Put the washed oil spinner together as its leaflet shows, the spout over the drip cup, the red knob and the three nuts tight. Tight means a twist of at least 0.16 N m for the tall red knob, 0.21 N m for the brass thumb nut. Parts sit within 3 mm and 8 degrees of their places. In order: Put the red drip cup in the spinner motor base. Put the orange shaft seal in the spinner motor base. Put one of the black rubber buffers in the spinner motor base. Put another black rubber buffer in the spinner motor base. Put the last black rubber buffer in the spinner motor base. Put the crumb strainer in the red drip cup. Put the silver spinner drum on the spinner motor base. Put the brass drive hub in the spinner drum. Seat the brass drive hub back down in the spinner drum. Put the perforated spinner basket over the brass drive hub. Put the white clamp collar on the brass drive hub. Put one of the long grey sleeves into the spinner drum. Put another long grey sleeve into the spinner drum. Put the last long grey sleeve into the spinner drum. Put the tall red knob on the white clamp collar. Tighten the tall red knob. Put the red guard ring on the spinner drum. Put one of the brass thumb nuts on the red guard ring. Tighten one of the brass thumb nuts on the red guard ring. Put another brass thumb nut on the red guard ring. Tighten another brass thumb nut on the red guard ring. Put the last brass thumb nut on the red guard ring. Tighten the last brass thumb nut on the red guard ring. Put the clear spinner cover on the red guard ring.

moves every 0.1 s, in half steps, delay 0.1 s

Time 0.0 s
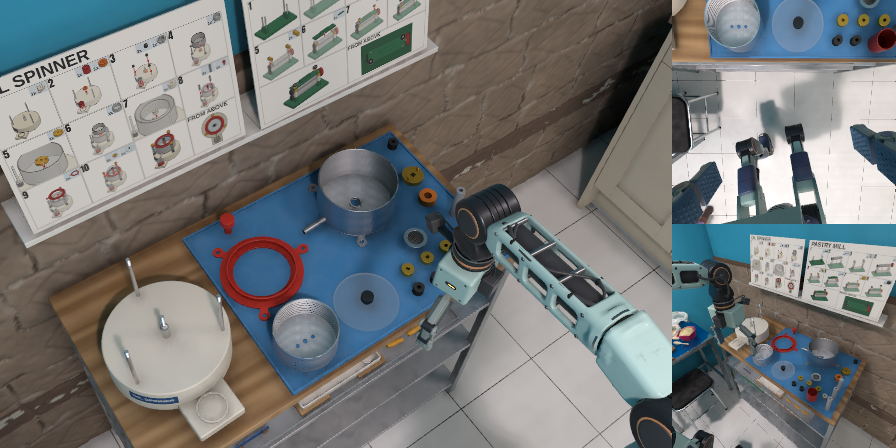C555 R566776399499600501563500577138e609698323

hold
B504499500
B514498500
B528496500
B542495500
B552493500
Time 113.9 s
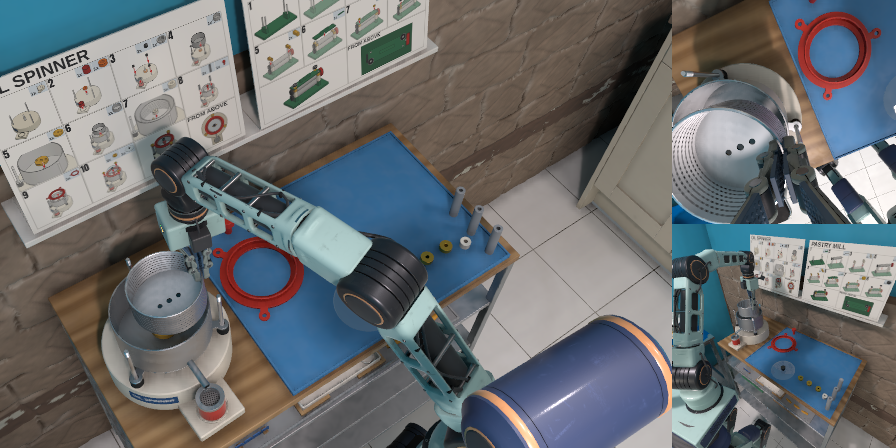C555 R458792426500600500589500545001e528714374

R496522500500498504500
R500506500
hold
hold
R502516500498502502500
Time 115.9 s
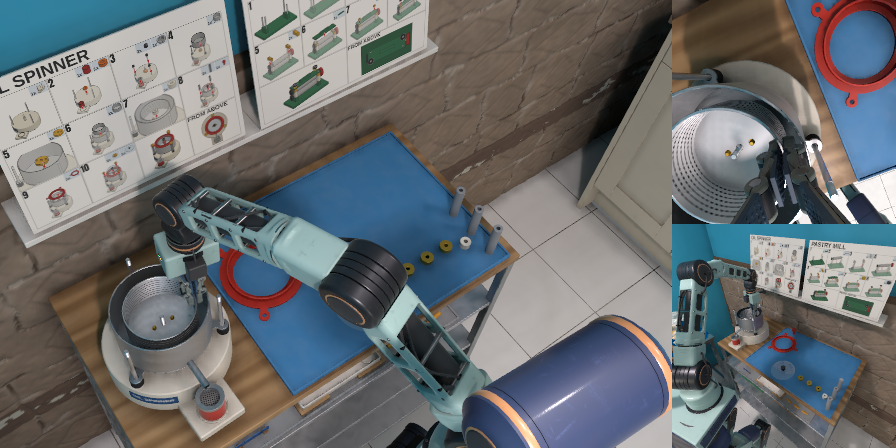C555 R455813427497600499590503544001e524718376

R500502500500500498510
R500502500500500498507
hold
hold
R502488502
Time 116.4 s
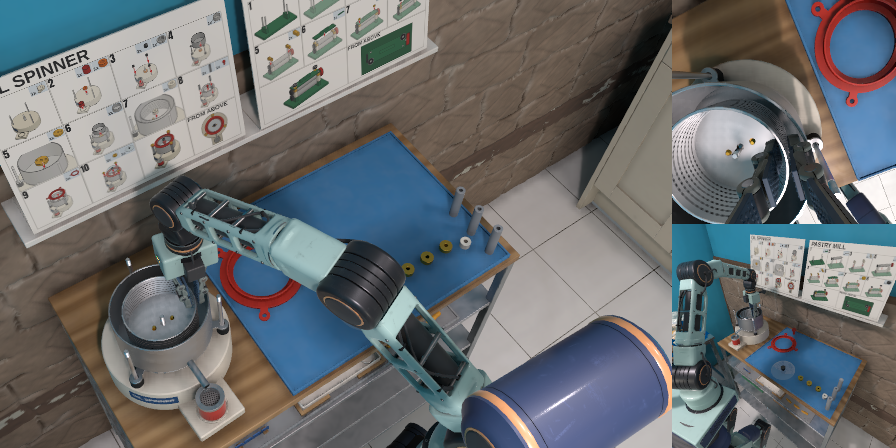C555 R455813426498600499590503544012e523718376

R502466502500502500500
R502454502500506502500
R502462500500510500500
R510474504500516500500
R526480511500526500500
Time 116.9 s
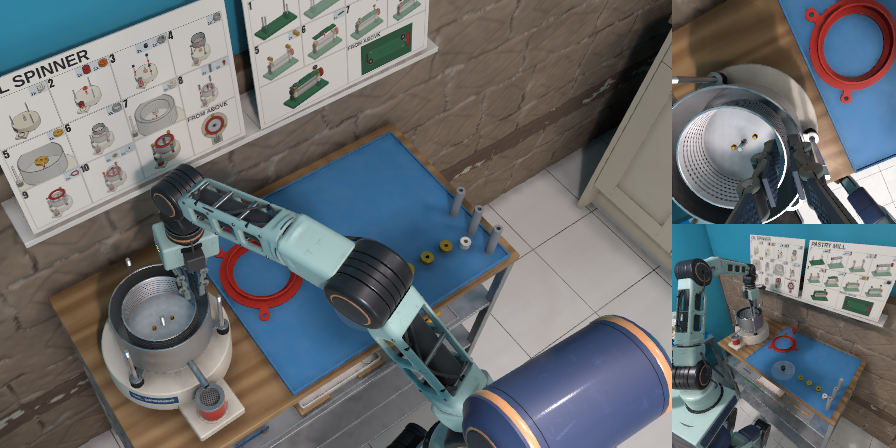C555 R455806427497600499591503540013e525716376

R553488523500532500500
R577504536500530498500
R593516544500528498500
R597522544500526500500
R599524544500524500500
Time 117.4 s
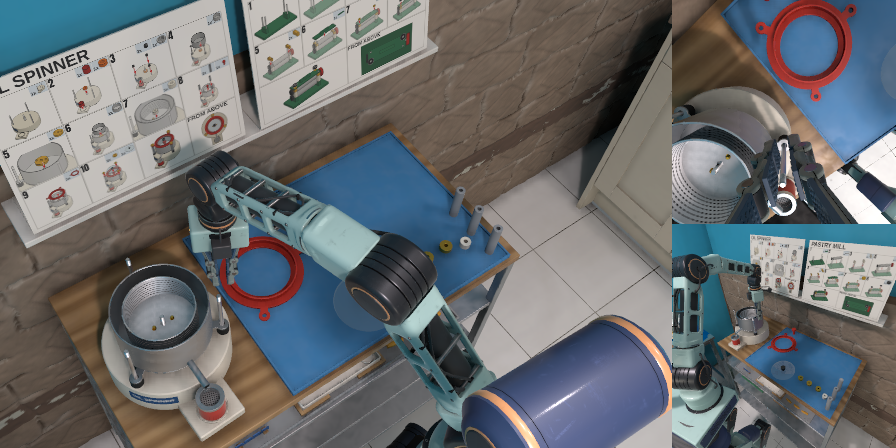C555 R471805434497600500599503516013e533711375

R599526544500522498500
R597526544500522498500
R599526544500522498500
R599524544500522498500
R599526544500522500500
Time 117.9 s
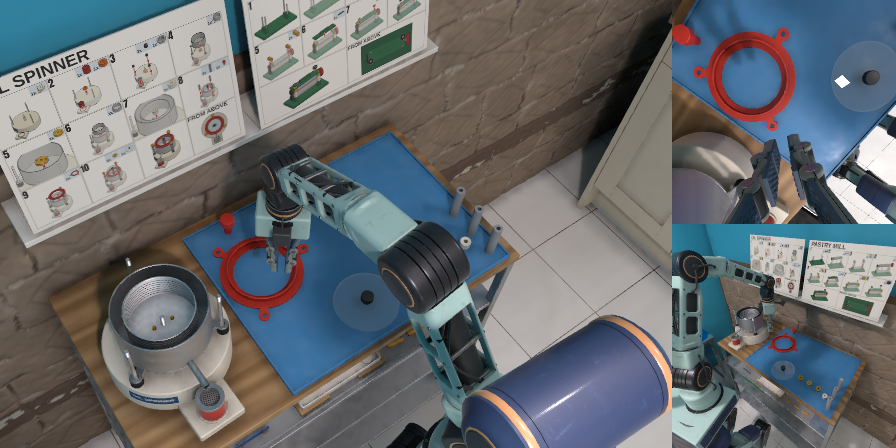C555 R498812445497600500600503494013e543707377

R597526544500522500528e512500514
R601526544500524498500
R599526544500522498500
R597524544500522498500
R599526544500524498500
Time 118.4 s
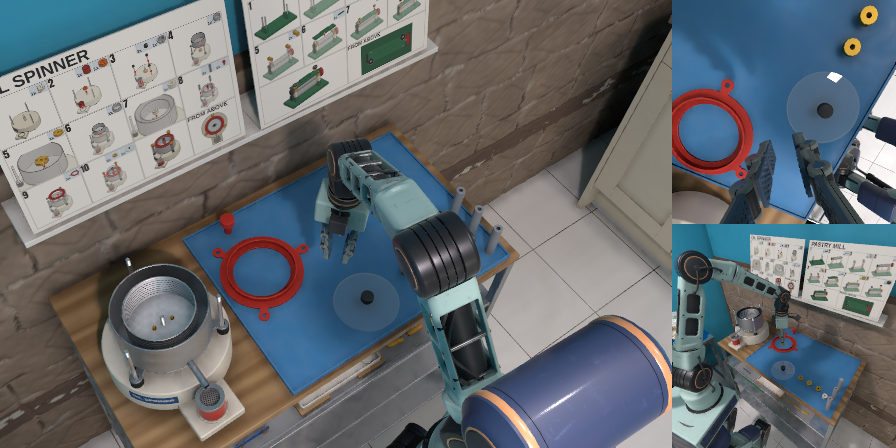C555 R525819457497600500596502473030e547707382

R597526544502522498500
R597524544502522500500
R599524544500522500500
R599526546500522498500
R599528544500524498500
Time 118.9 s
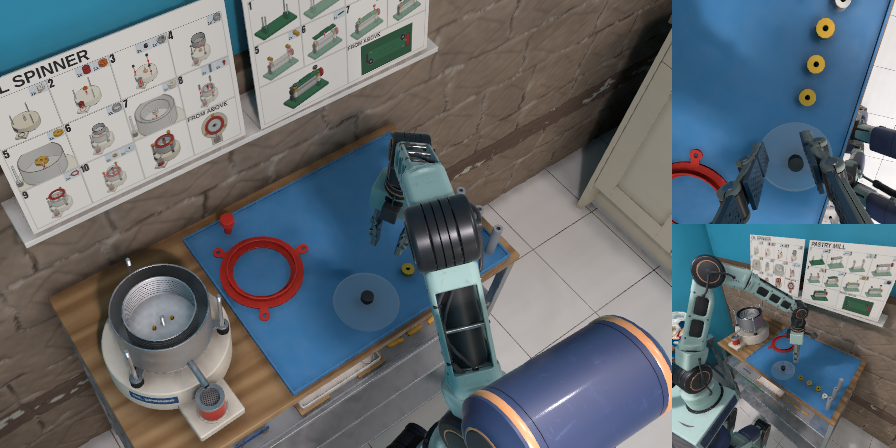C555 R552826469498600500589502454041e550710393

R599526544502524498500
R601526544502522498500
R597526544500522500500
R595526544500524500500
R593530542502528498500
